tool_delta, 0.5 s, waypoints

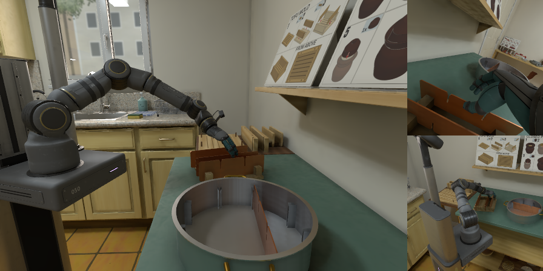R 96 239 733, 49 87 -1, 21 -13 -97, 27, tips 13 20 105, 20 59 106, 5 59 105. Base. Camera 345, -1 23 97, 100 2 0

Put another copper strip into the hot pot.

R489496524499500501488t500508500i500492499m500493500
